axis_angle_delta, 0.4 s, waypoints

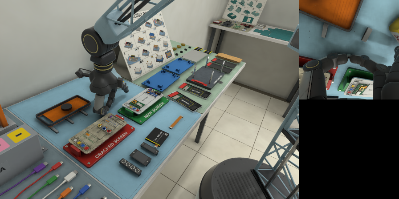R 809 -74 810, -4 -11 -99, -34 -93 12, 3, tips 0 -15 158, 30 119 161, 0 11 160, -30 120 160. Camera 740 554 1285, -12 -82 -56, -99 7 10

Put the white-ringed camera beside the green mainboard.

position: 0.0 0.0 0.2; gripper: 0.0; thumb: 0.0 0.1 -0.1; index: 0.0 -0.1 0.1; middle: 0.0 -0.1 -0.1; ring: 0.0 -0.2 0.2
